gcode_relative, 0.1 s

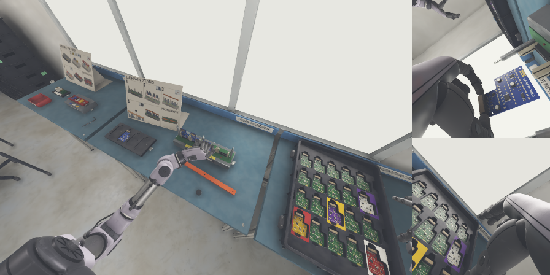R 593 -450 251, 30 -21 -93, 95 12 28, 96, tips 15 -12 123, 26 105 124, 5 106 125, -16 106 122, -40 102 103. L 555 241 184, 100 8 -1, -8 98 -17, 19, tips 15 -23 109, 23 -68 110, 5 -45 63, -12 -43 56, -28 -40 51. Base. Camera 222 38 744, 51 32 -80, 53 -85 0

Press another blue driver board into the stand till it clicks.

T2 G91 G1 X0.0 Y0.0 Z0.0 A0.0 B0.0 C0.0 S3.3
M100 (base) -0.1 1.1 0.0
